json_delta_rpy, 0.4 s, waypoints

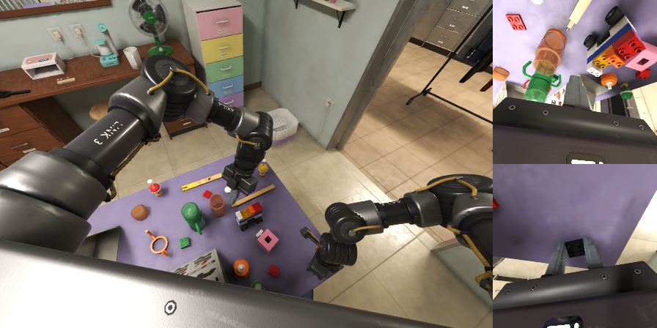R 285 -202 13, 0 0 -100, 87 -49 0, 31. L 415 110 142, -39 23 -89, -51 -86 0, 0. Base. Camera 123 12 751, 60 10 -80, 16 -99 0

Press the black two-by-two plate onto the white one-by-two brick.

{"right": {"position": {"x": 0.2, "y": 0.0, "z": -0.8}, "grip": 0.00}, "left": {"position": {"x": 6.0, "y": -6.1, "z": -0.7}, "rotation": {"roll": 4.5, "pitch": 7.4, "yaw": 15.3}}}
